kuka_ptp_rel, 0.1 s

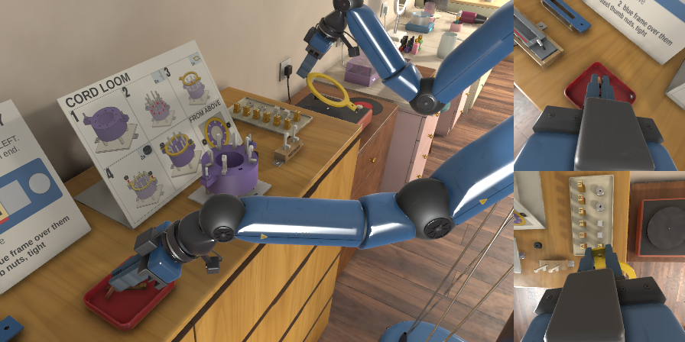R joints 10 25 113 0 -112 0, 600 -308 1194, 43 -8 -90, -18 -98 0, 23. L joints 17 38 58 2 -43 -2, 798 431 1091, 77 21 -60, 27 -96 0, 7. Torso joints 831. Camera 464 869 1676, 18 -80 -58, -97 -23 2

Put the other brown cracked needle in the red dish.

R: GRIP(9.5)
L: GRIP(26.2)
